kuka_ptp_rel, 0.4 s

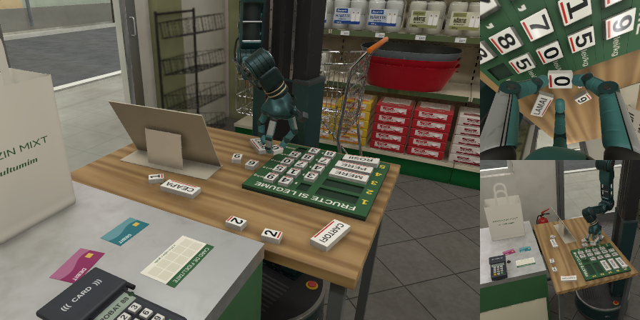R joints -45 -21 126 36 -110 97, 154 139 64, 2 -12 -99, 77 -63 9, 46, tips 0 -29 153, 27 15 153, -29 17 153. Torso joints 811. Base. Camera 1018 752 500, -69 -59 -42, -65 76 0

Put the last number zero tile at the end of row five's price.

PTP_REL {A1 -25.53, A2 -6.35, A3 2.12, A4 2.27, A5 12.09, A6 2.95}
GRIP(30.8)
